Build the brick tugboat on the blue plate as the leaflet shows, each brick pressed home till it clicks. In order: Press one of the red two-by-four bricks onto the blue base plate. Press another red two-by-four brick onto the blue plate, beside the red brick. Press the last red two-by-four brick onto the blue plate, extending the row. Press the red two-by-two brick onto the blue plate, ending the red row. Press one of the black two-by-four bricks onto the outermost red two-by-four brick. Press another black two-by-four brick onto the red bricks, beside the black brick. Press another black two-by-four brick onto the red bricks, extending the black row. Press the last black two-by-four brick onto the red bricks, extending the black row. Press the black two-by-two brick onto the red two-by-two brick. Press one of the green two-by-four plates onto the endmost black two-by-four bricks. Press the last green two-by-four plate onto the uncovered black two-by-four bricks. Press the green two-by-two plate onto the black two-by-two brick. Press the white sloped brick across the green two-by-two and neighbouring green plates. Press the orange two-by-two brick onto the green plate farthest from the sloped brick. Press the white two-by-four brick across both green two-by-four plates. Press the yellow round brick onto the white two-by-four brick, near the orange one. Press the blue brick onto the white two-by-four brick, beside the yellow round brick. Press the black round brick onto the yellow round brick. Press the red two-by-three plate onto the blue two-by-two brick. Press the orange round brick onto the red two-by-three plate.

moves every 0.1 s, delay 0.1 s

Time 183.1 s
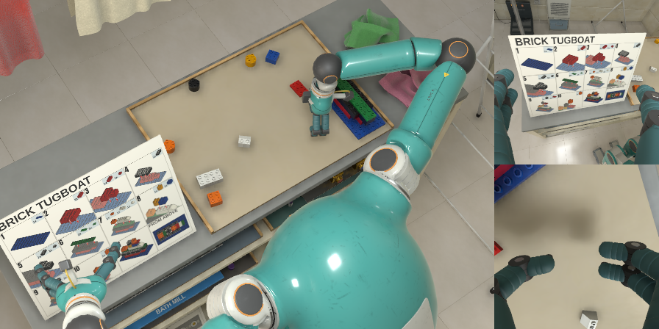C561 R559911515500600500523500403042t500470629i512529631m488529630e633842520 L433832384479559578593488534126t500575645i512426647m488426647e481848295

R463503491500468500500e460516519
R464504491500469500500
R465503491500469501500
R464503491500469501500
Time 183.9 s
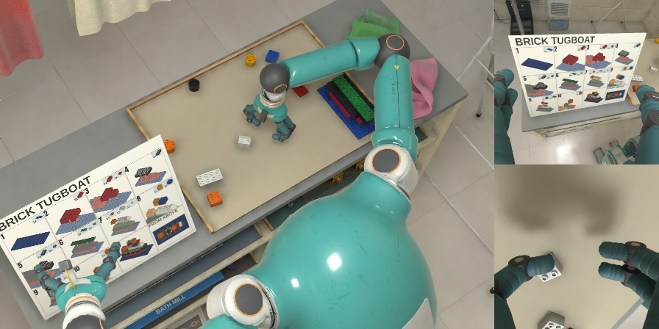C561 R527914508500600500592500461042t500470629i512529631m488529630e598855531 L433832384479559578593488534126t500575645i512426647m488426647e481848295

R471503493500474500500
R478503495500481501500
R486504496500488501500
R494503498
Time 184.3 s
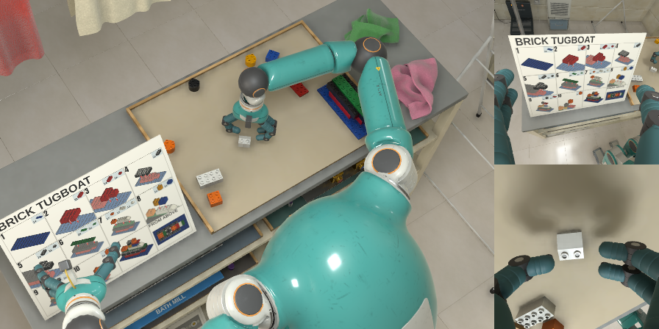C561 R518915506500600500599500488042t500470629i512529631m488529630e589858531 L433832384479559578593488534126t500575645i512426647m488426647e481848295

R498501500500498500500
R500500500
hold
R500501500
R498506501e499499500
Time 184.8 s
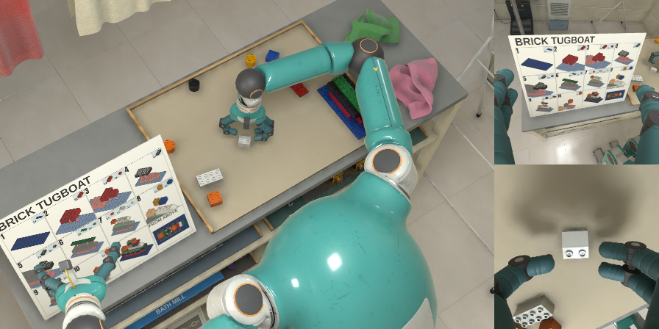C561 R517916506500600500600500491042t500470629i512529631m488529630e587858531 L433832384479558578593488534126t500575645i512426647m488426647e481848295

R497512501500501500500
R498517500
R500521500
R500518500
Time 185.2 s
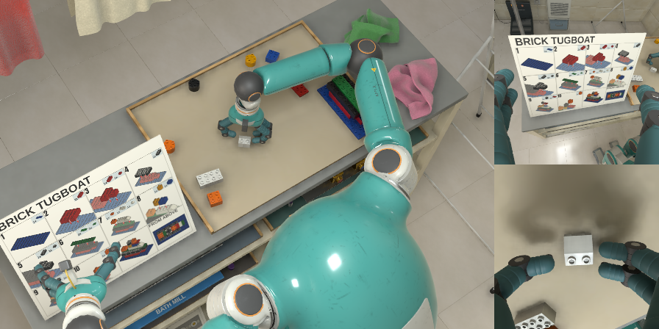C561 R516920506500600500600500490042t500470629i512529631m488529630e586860531 L433832384479558578593488534126t500575645i512426647m488426647e481848295

R499512500t500505500i500496500m500496500
R500507500t500506500i500495500m500495500
Ri500495500
R500502500t500503500i500495500m500495500
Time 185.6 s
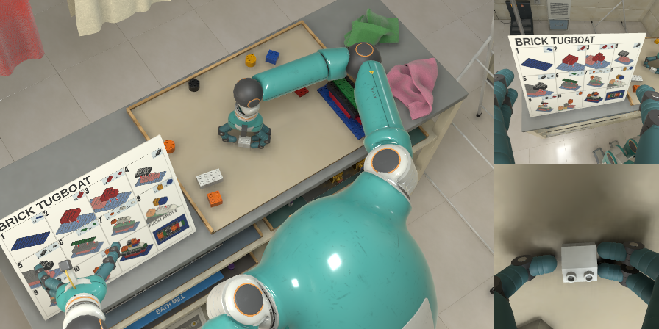C561 R516926506500600500600500490036t500473629i512527630m488526630e586863531 L433832384479558578593488534126t500575645i512426647m488426647e481848295

Ri500495500m500495500
Rt500502500i500495500m500495500
Rt500497500i500495500m500501500
Rt500499500i500499500m500499500
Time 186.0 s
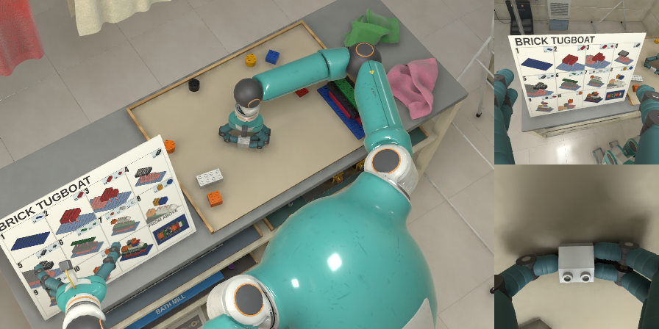C561 R516926506500600500600500490029t500476629i512523630m488522630e586863531 L433832384479558578593488534126t500575645i512426647m488426647e481848295

Rt500502499i500499499m500497499
R500500500t500506498i500497499m500495499
R500495500
R501487500500501500500t500506498i500495499m500495499
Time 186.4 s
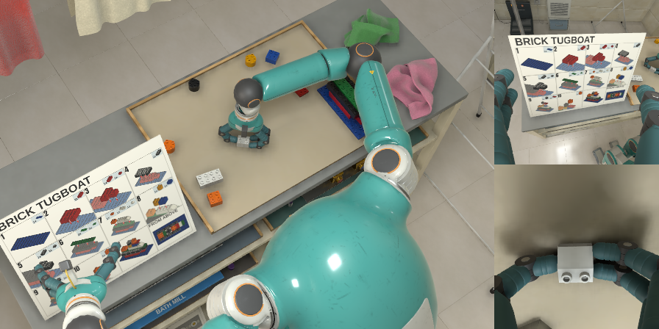C561 R516926506500600500600500490028t500476629i512522630m488521630e586862531 L433832384479559578593488534126t500575645i512426647m488426647e481848295

R504477501500506500500t500506498m500494498
R509471503500512500500
R519473505500521500500
R527479508500528500500i500495498
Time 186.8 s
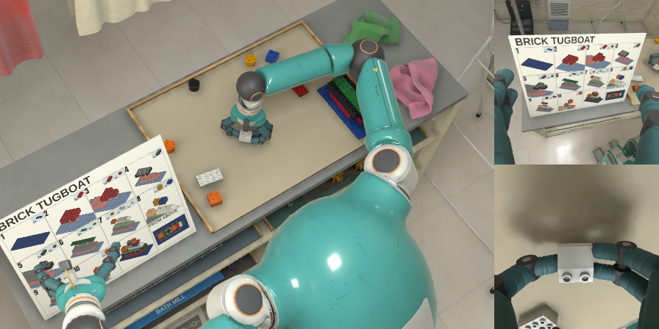C561 R518917507500600500598500481027t500477629i512521630m488520630e589858531 L433832384479558578593488534126t500575645i512426647m488426647e481848295

R533488510500530500500
R536495510500530500500e540487499
R537499510499531499500e539486496
R536499511499531499500
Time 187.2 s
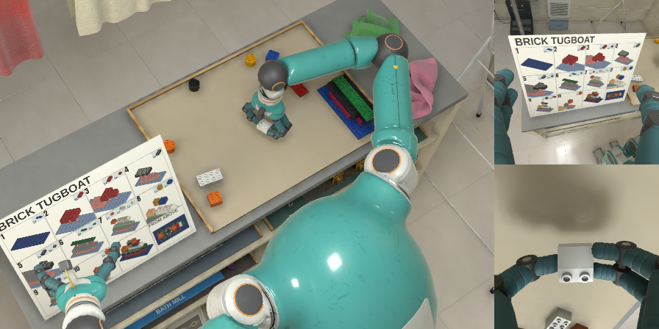C561 R531911510499600500582501442027t500477629i512521630m488520630e603853531 L433832384479558578593488534126t500575645i512426647m488426647e481848295

R536499511500531500500
R536499510500531500500
R536498511500531499500
R536499511500531499500
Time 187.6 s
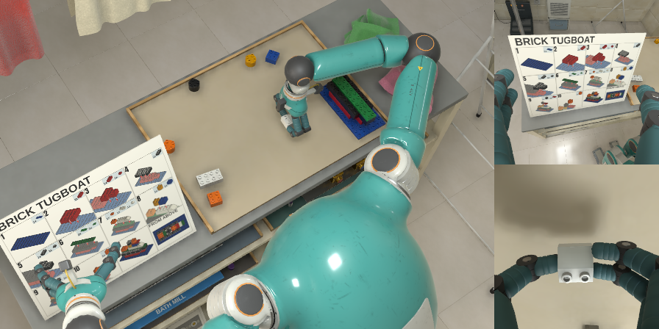C561 R547911514499600500547500412027t500477629i512521630m488520630e621847526 L433832384479558578593488534126t500575645i512426647m488426647e482848295

R536499511500530500500
R536498511500530500500
R536499510499530500500
R536499510499531500500
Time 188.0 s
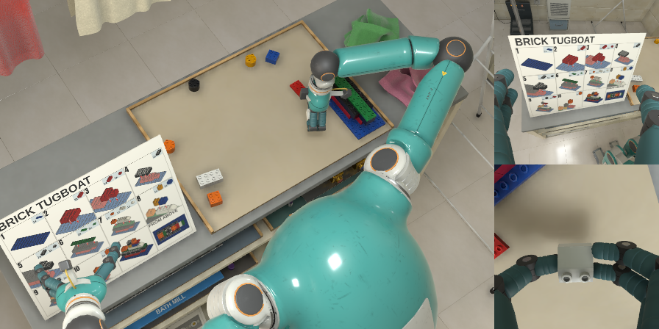C561 R563910518500600500503500400027t500477629i512521630m488520630e637839518 L433832384479558578593488534126t500575645i512426647m488426647e481848295

R536499511500531499500
R537499511500531499500e526483471
R536499511500530500500
R535498510500530500500
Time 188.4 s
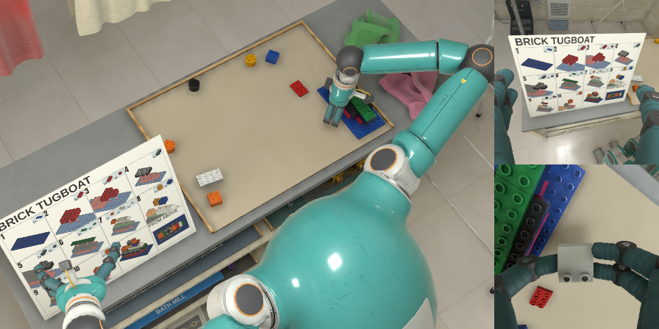C561 R579910522500600500458500409027t500477629i512521630m488520630e648831505 L433832384479558578593488534126t500575645i512426647m488426647e481848295

R533498510500528500500
R529499509500524500500
R522499507500518500500
R515499504500512499500
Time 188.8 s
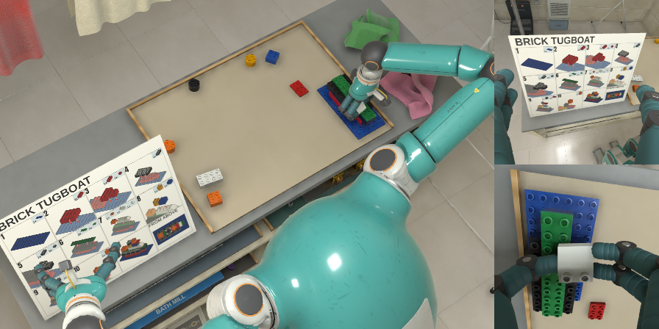C561 R593909525500600500425500434027t500477629i512521630m488520630e655824493 L433832384479558578593488534126t500575645i512426647m488426647e481848295

R507500502500506499500
R502500501500502500500
hold
hold
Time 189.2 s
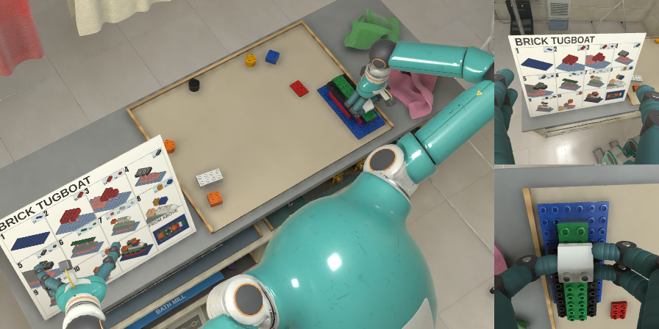C561 R597909526500600500418500443027t500477629i512521630m488520630e656823490 L433832384479558578593488534126t500575645i512426647m488426647e481848295

R500502501
R501504502
R501506501
R501507500
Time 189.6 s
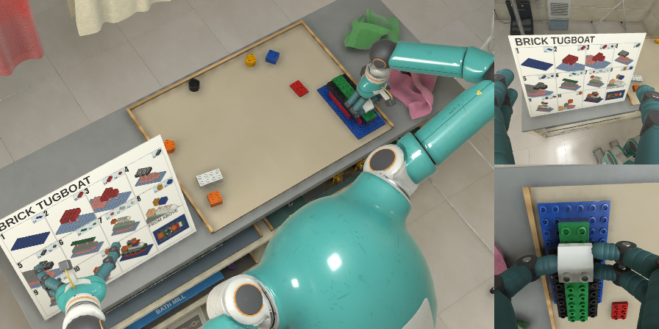C561 R597910527500600500418500443027t500477629i512521630m488520630e656823491 L433832384479558578593488534126t500575645i512426647m488426647e481848295

R500507500
R500505500
hold
hold
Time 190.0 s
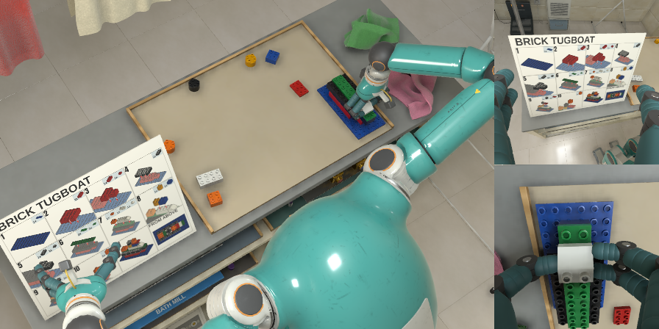C561 R597912527500600500418500443027t500477629i512521630m488520630e656823492 L433832384479558578593488534126t500575645i512426647m488426647e481848295

R500505500501500501500
R500508500
R500508500
R500508500
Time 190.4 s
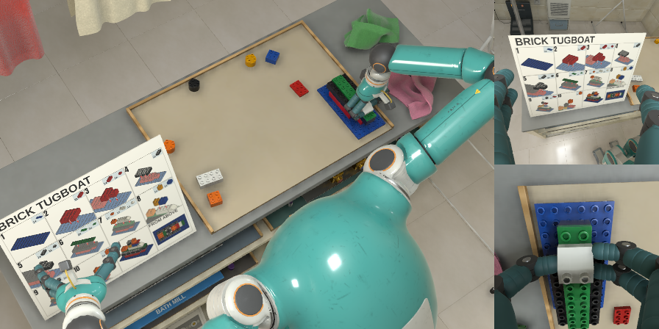C561 R597913527499600501418500443027t500477628i512521629m488520630e656823491 L433832384479558578593488534126t500575645i512426647m488426647e481848295

R500508500
hold
hold
hold
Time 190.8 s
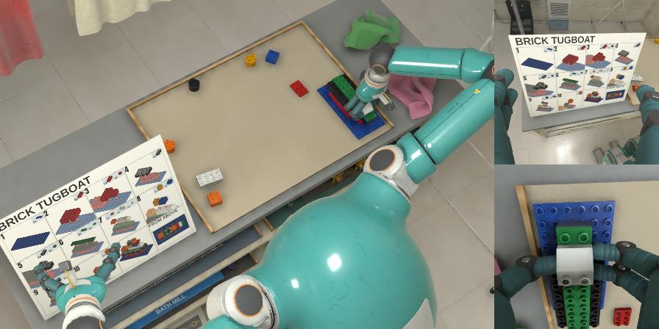C561 R597914527499600501418500443027t500476628i512520629m488520629e656823492 L433832384479558578593488534126t500575645i512426647m488426647e481848295

R501502500t500503500i500498500m500497500
R501499500t500501500i500499500m500499500
R500499500t500498500i500501500m500501500
Rt500497500i500502500m500502500
Rt500497500i500503500m500503500
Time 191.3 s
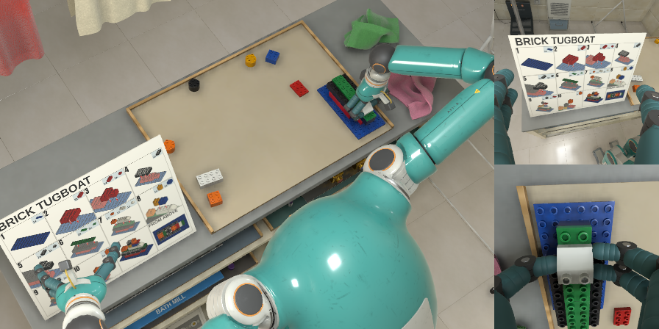C561 R597913527499600501418500443029t500475628i512521629m488521630e656823491 L433832384479559578593488534126t500575645i512426647m488426647e481848295

hold
Rt500499500i500502500m500503500
R500499500i500502500
R500493500t500500501i500502501m500502501
R500488500m500502501
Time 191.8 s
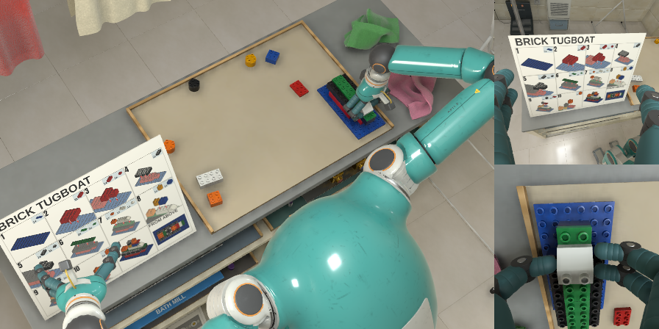C561 R597913526499600501418500443035t500472628i512525629m488524630e656823491 L433832384479558578593488534126t500575645i512426647m488426647e481848295

R500485500e504501495
R500487500
R500492500
hold
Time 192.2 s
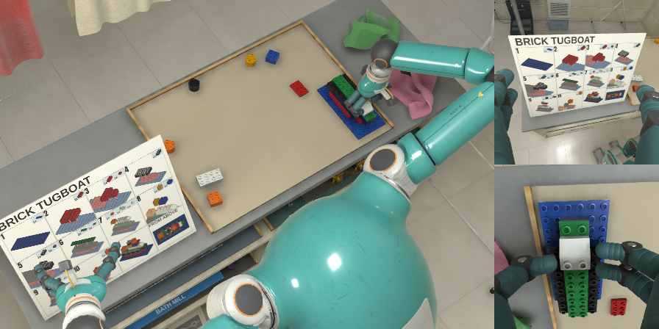C561 R597907527499600501418500443037t500472629i512526630m488526631e657823489 L433832384479558578593488534126t500575645i512426647m488426647e481848295

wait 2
Rt500498502i500502502m500502502
Rt500490510i500512510m500512510
Rt500476516i500529516m500529516
Rt500464514i500536514m500536514
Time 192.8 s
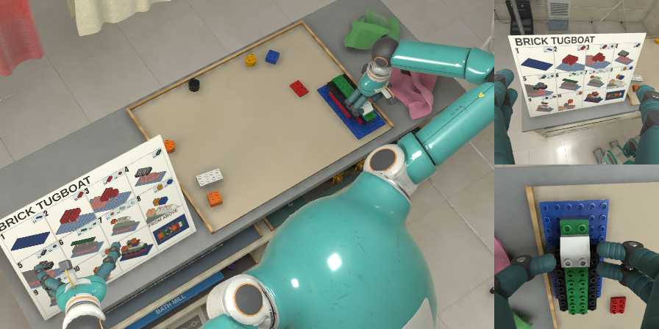C561 R597907527499600501418500443051t500466636i512534637m488534637e657822489 L433832384479558578593488534126t500575645i512426647m488426647e481848295

Rt500467507i500530507m500530507
Rt500479501m500516501
Rt500488499i500510499m500510499
Rt500495499i500506499
